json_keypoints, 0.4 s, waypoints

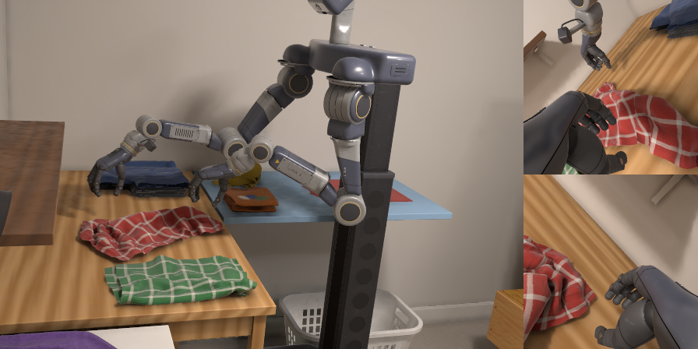R 686 -115 920, 8 2 -100, 96 26 9, 40, tips 15 19 124, 21 74 126, 4 74 125, -13 75 122, -28 77 109. L 414 43 946, 18 -10 -98, -86 47 -21, 40, tips 15 -19 124, 21 -75 125, 4 -74 125, -12 -75 121, -27 -77 109. Base. Camera 766 1638 1493, -30 -92 -27, -96 28 9
{"right": {"points": [675.7, -117.4, 1039.1, 656.8, -122.5, 916.9, 714.6, -107.1, 922.1], "thumb": [14.5, 19.3, 124.5], "index": [20.8, 74.2, 125.6], "middle": [4.1, 74.5, 124.9], "ring": [-12.6, 74.9, 121.5], "little": [-27.6, 76.8, 109.4]}, "left": {"points": [391.6, 55.0, 1063.4, 387.6, 57.7, 939.8, 439.4, 29.2, 952.3], "thumb": [15.3, -19.1, 124.1], "index": [21.1, -74.5, 125.5], "middle": [4.0, -74.4, 125.1], "ring": [-12.2, -74.9, 121.4], "little": [-27.5, -77.2, 109.2]}, "base": [0.0, 0.0, 0.000]}

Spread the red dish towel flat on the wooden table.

{"right": {"points": [685.3, -104.0, 1025.7, 664.6, -109.4, 903.9, 722.2, -93.7, 908.2], "thumb": [14.7, 19.3, 124.5], "middle": [4.1, 74.6, 124.9], "little": [-27.3, 76.8, 108.8]}, "left": {"points": [532.9, 133.9, 1061.4, 518.0, 134.7, 938.6, 577.8, 131.3, 946.1], "thumb": [15.4, -18.4, 124.2], "index": [21.1, -75.0, 125.3], "middle": [3.8, -74.0, 124.9], "ring": [-12.4, -74.6, 121.5], "little": [-27.4, -77.2, 109.2]}, "base": [0.1, 0.1, 0.000]}
